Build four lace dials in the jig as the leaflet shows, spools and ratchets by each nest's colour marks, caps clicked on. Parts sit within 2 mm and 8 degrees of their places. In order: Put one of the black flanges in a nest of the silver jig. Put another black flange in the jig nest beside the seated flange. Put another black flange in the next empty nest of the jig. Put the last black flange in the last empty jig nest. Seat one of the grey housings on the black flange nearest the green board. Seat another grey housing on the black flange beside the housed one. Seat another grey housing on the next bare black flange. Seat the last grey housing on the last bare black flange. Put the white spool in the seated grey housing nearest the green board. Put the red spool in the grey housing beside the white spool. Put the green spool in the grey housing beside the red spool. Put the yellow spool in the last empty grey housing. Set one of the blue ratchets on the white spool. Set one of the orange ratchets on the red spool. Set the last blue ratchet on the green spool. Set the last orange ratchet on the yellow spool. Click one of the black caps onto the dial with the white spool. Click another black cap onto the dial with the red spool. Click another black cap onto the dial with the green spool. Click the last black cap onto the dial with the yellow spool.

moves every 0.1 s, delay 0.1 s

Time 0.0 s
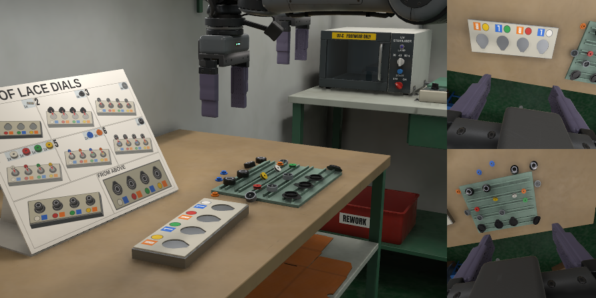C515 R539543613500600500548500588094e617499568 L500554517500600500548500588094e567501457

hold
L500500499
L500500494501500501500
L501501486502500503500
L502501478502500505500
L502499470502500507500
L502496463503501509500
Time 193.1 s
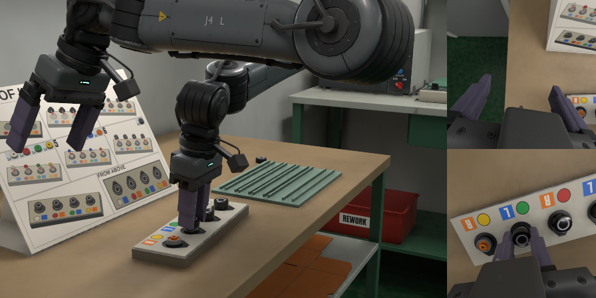C515 R485602505490599510549496587028e553524559 L436557462457590510558518580094e531513402

R498500501
R498501500499500497500
R499502500497500494500
R500501500495500492500
R501501500495500493500
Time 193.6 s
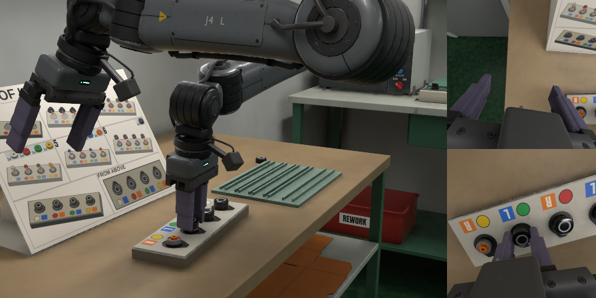C515 R484603505496600507549496587028e554524555 L436557462457590510558518580094e531513402

R501501500498500496500
R500501500
hold
hold
R500503500
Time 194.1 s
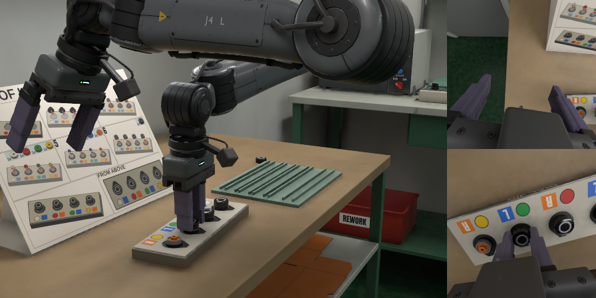C515 R485603505502600504549496587028e555525550 L436557462457590511558518580094e531513402

R500505500
R501506500
R501508500
hold
hold
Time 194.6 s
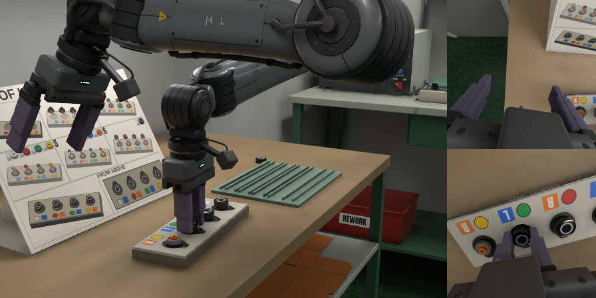C515 R485604505501600504548496587028e555525550 L436557462457590511558518580094e531513402

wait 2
R501504500
R501500500
R501496500
R501494501
R500494501
R500497500
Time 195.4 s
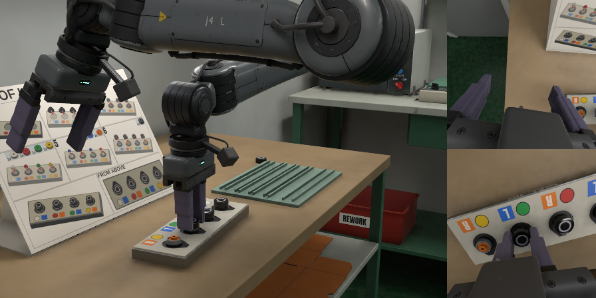C515 R485603505501600504548496587028e556525550 L436557462457590511558518580094e531513402

hold
R500499500
hold
R500500500
hold
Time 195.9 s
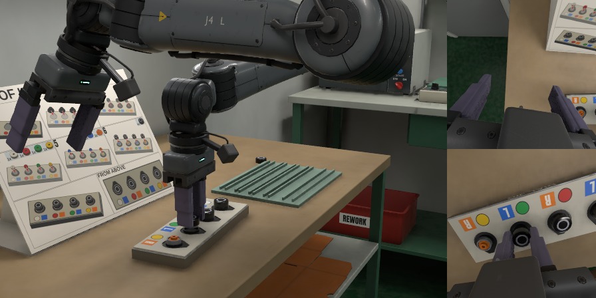C515 R485602505501600504548496587028e556525550 L436557462457590511558518580094e531513402

R500503500
R500506500
R500506500
R500504500
hold
